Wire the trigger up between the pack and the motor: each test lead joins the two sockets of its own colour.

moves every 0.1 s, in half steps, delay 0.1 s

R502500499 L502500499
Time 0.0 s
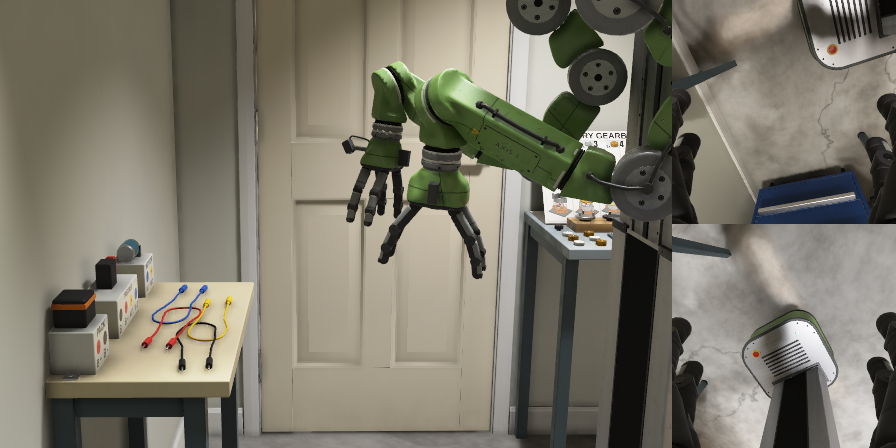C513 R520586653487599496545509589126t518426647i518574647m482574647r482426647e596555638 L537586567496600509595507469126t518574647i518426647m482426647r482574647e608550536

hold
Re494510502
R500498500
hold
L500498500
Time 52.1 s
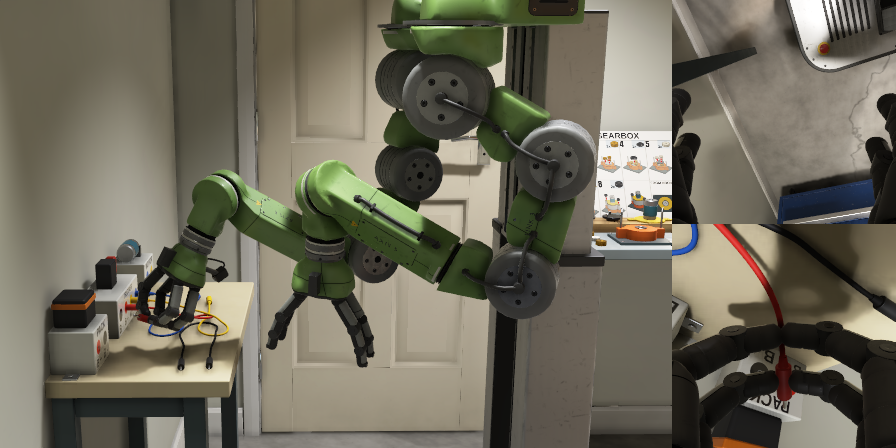C513 R422624595455588484559516421000t518492632i518506632m482510631r482488631e516600630 L494619558496600509594507468126t518574647i518426647m482426647r482574647e565583530

R509498460483538478500t501514490i500479484m500481487r500520487
R506500457488538472500t500514489i500478483m500480486
R502504458494538466500t500515489i500478482m500479486r500521486
R496508459501540460500t500515488i500477481m500479485r500522485
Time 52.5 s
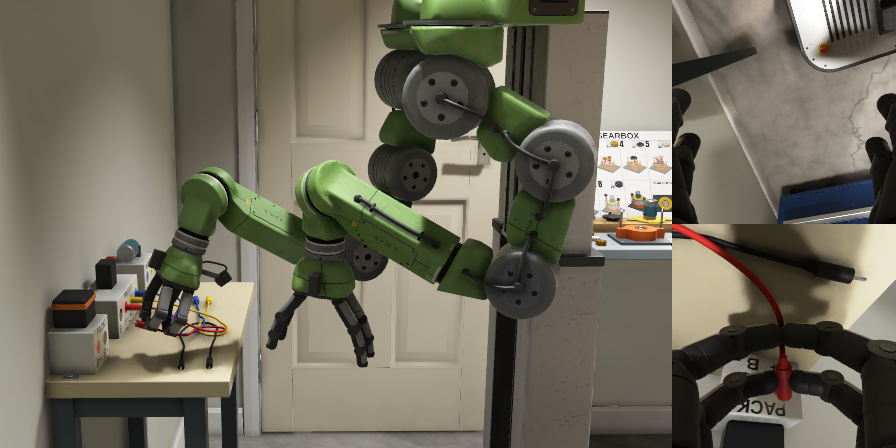C513 R423624587466593485535498406000t518493632i518505632m482510631r482488631e510598626 L494619558496600509594507468126t518574647i518426647m482426647r482574647e565583530

R492512465505538459500t500516488i500476481m500478484
R486516473510536462500i500476480r500523484
R485516484511528467500t500517487i500475479m500477483
R487510491510522476500m500476482r500524482
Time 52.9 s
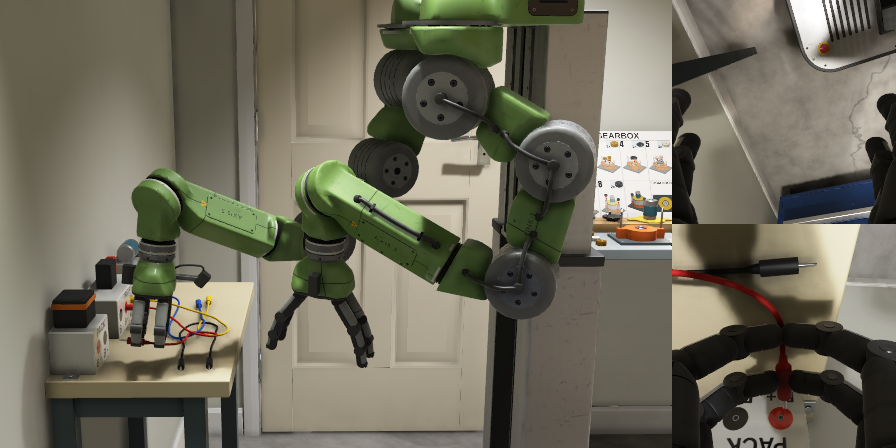C513 R421628580492600496507497400000t518493632i518506632m482511631r482488631e494589617 L494619558496600509594507468126t518574647i518426647m482426647r482574647e565583530

R493506498504512486500t500517486i500474478r500525482
Rt500518486i500473477m500475481
Rt500518485i500473476m500474480r500526481
Rt500519485i500472476r500527480
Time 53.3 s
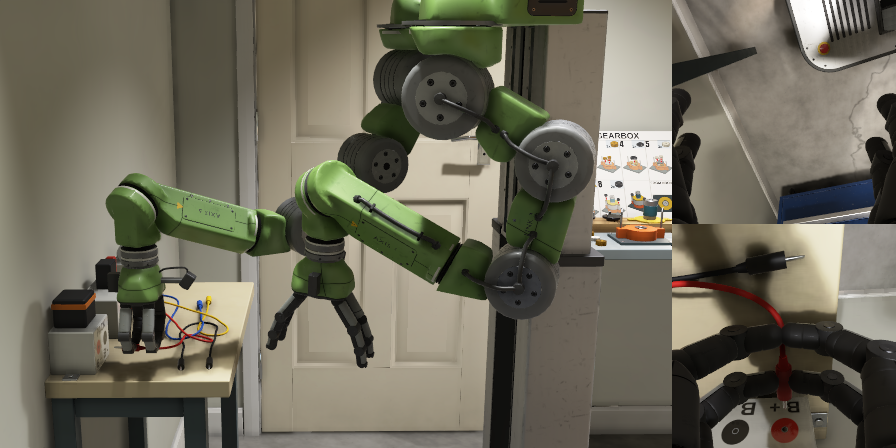C513 R420629579501600500499500400000t518493632i518506632m482511631r482488631e487583613 L494619558496600509594507468126t518574647i518426647m482426647r482574647e565583530

Rt500519484i500471474m500473478r500527479
Rm500472478
R501498502t500520483i500470473m500472477r500528478
R501498504i500470472m500471476r500529477
Rt500521482i500469471r500529476
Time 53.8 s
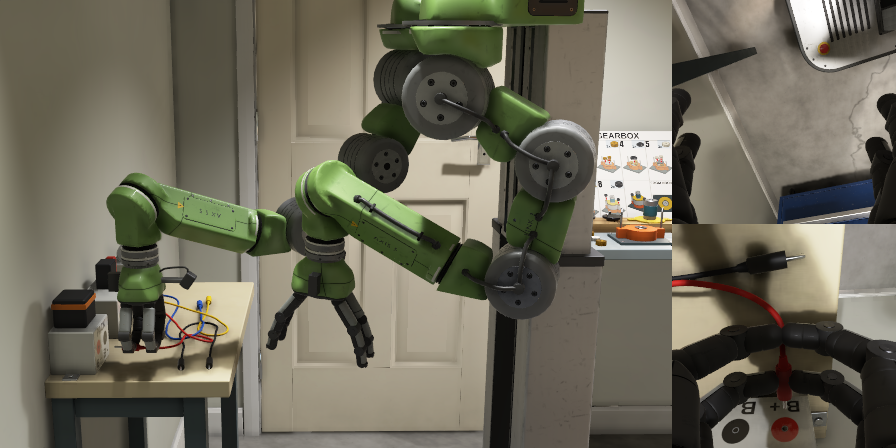C513 R420629579500600500499500400000t518493632i518506632m482511631r482488631e487584613 L494619558496600509594507468126t518574647i518426647m482426647r482574647e565583530

Rm500470475r500530476
Ri500468470m500470474r500530475
Rt500522481i500468469m500469473r500531474
R500500500t500522480i500467468r500531473
R490500501t500523480i500467467m500468472r500532473
R480502502t500523479m500468471r500532472
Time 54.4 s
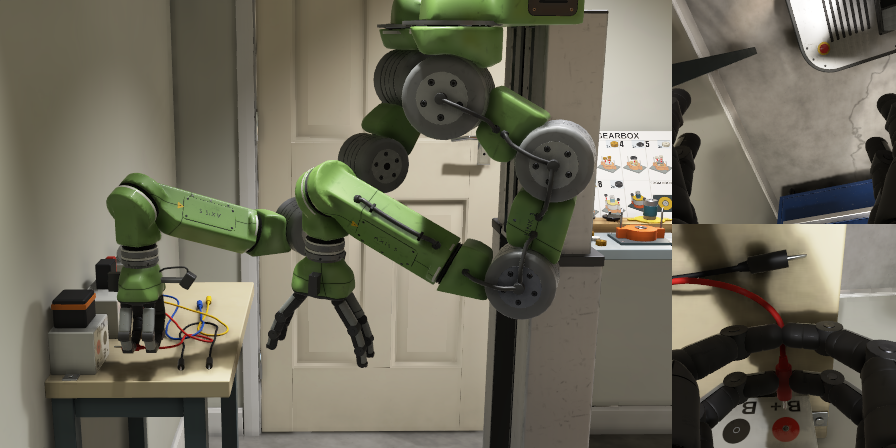C513 R420629579500600500499500400000t518493632i518506632m482511631r482488631e487584613 L494619558496600509594507468126t518574647i518426647m482426647r482574647e565583530

R475500501i500466466m500467470r500533471
R477498500i500466465
R482498501t501524479
R484498501
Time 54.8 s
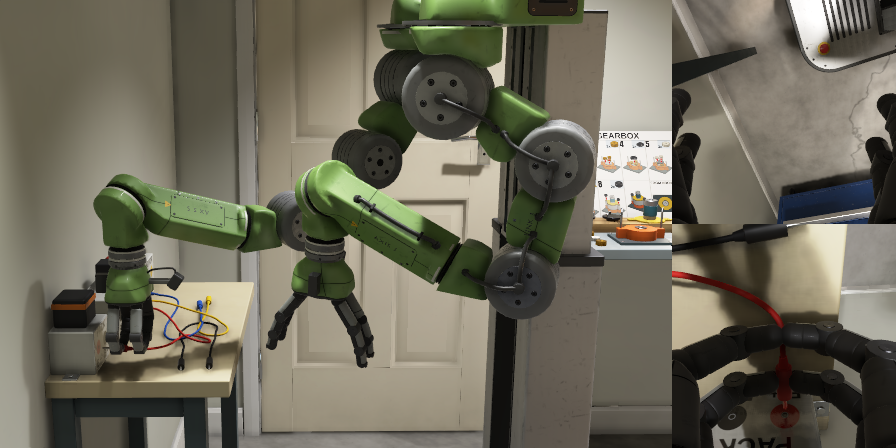C513 R414629579500600500500500400000t518493631i518506632m482511631r482488631e483581612 L494619558496600509594507468126t518574647i518426647m482426647r482574647e565583530

R484498501t500524478r500533470
R482498501
R477498500
R473498502
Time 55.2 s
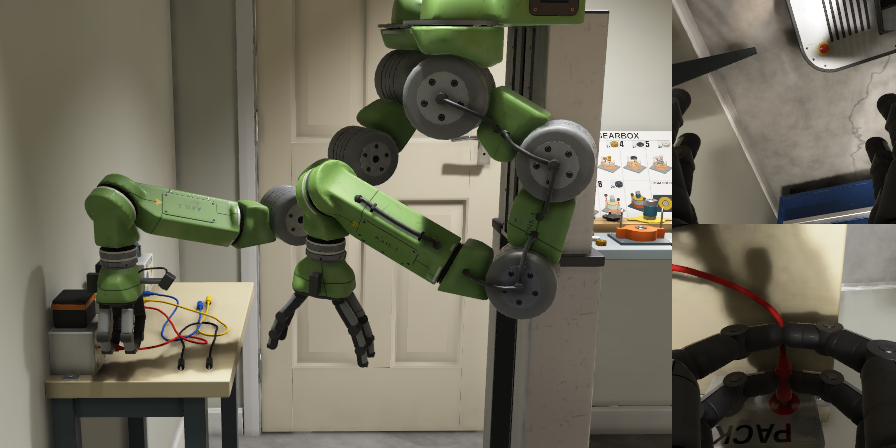C513 R411630579501600500499500400000t518493632i518506632m482510631r482488630e480578612 L494619558496600509594507468126t518574647i518426647m482426647r482574647e565583530

R469496501501500502500
R471498500
R473496502
hold
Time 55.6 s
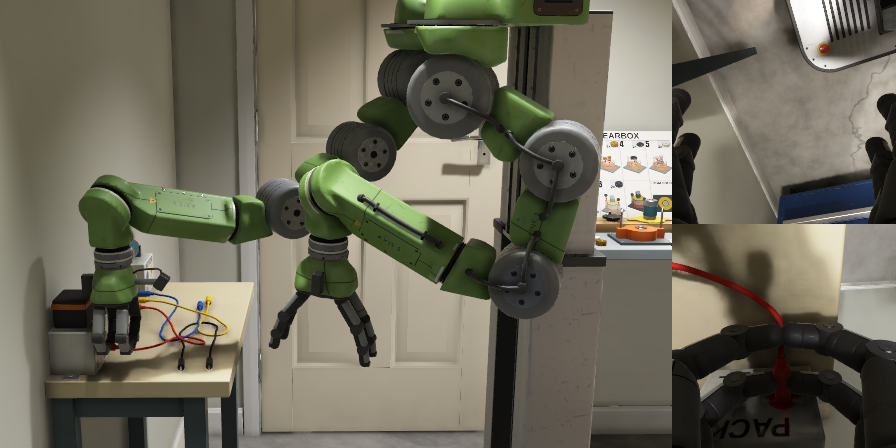C513 R409630579501600500499500400000t518493632i518506632m482509630r482488630e477575611 L495619558495600509594507468126t518574647i518426647m482426647r482574647e565583530

R484496503
R497496503
R501496502r500533471
R504496501
